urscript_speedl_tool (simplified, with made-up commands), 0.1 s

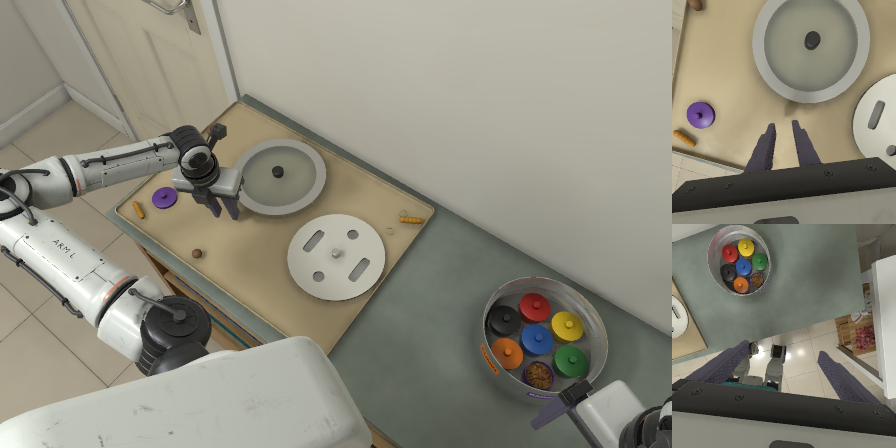R 261 653 63, 0 100 0, 46 0 -89, 128. L -271 944 622, 3 99 12, 98 -1 -20, 30. Base. Camera 1808, -2 85 53, 100 3 0

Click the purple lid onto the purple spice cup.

right: speedl(in_tool([0.000, 0.000, 0.000, 0.00, 0.00, 0.00]), a=5)
right: rq_move(0)
left: speedl(in_tool([0.075, -0.245, 0.033, 0.09, -0.08, -0.45]), a=5)
left: rq_move(195)
set_base([0.000, 0.000, 0.00])
